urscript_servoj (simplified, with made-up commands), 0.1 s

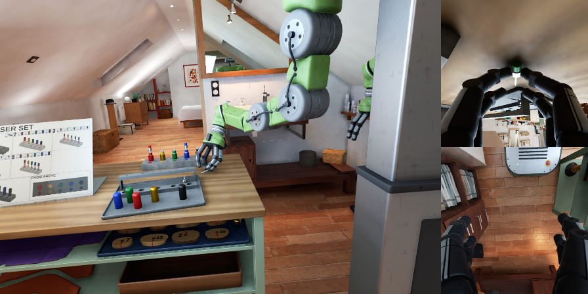R joints -9 -57 95 80 106 164 24, 356 -155 127, 0 0 -100, 0 100 0, 126, tips 18 -74 147, 18 74 147, -18 74 147, -18 -74 147. L joints 26 6 54 35 18 -135 68, 413 505 26, -42 36 -83, -65 -76 0, 11, tips 18 16 146, 18 -11 147, -18 -20 146, -18 21 147. Torso joints 723. Base. Camera -585 448 369, 97 -1 -25, -3 -100 -7
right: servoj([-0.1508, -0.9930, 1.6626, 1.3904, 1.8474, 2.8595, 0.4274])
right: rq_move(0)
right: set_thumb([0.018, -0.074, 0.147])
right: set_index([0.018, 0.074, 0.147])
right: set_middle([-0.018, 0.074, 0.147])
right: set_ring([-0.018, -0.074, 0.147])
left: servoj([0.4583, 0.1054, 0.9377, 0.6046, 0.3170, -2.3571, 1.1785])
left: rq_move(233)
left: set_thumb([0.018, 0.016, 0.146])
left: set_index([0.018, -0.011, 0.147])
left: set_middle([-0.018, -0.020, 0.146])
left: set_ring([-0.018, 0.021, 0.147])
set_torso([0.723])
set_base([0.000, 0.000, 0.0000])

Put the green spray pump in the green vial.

left: servoj([0.4582, 0.1063, 0.9364, 0.6042, 0.3162, -2.3559, 1.1783])
left: rq_move(255)
left: set_thumb([0.018, 0.003, 0.141])
left: set_index([0.018, -0.001, 0.143])
left: set_middle([-0.018, -0.021, 0.147])
left: set_ring([-0.018, 0.022, 0.147])
